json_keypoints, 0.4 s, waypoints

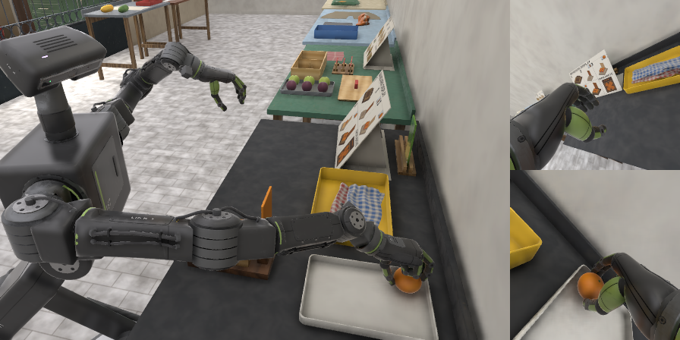R 779 -161 41, 28 -10 -95, 96 -4 29, 50, tips 15 13 124, 24 78 126, 7 78 125, -10 41 57, -21 40 52. L 392 358 285, 30 6 -95, -94 -16 -31, 42, tips 15 -18 125, 21 -75 125, 4 -75 125, -12 -75 121, -28 -78 109. Base. Camera 407 -777 711, 4 86 -51, 100 -6 -2
{"right": {"points": [745.3, -149.1, 155.0, 745.9, -159.7, 30.5, 812.9, -162.7, 50.7], "thumb": [14.9, 12.9, 124.3], "index": [23.7, 77.6, 125.6], "middle": [6.6, 78.1, 125.3], "ring": [-9.7, 41.0, 57.1], "little": [-21.3, 40.1, 52.0]}, "left": {"points": [355.1, 351.1, 399.1, 362.8, 353.0, 275.4, 420.5, 363.1, 294.6], "thumb": [15.1, -18.5, 124.7], "index": [21.3, -75.1, 125.4], "middle": [4.3, -75.2, 125.3], "ring": [-12.5, -75.3, 121.3], "little": [-27.7, -77.8, 109.0]}, "base": [0.0, 0.0, 0.000]}

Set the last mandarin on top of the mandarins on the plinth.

{"right": {"points": [746.7, -147.5, 203.0, 753.2, -158.4, 80.6, 806.0, -160.7, 95.9], "thumb": [16.2, 34.6, 121.2], "index": [22.6, 66.4, 124.1], "middle": [6.4, 67.7, 122.9], "ring": [-10.1, 42.4, 55.8], "little": [-21.4, 41.3, 50.7]}, "left": {"points": [355.1, 351.6, 399.5, 362.4, 352.8, 275.8, 420.2, 362.9, 294.6], "thumb": [15.2, -17.9, 124.4], "index": [21.3, -74.9, 125.2], "middle": [3.4, -75.3, 125.2], "ring": [-12.4, -75.3, 121.2], "little": [-27.6, -77.9, 108.8]}, "base": [-0.1, -0.2, 0.000]}
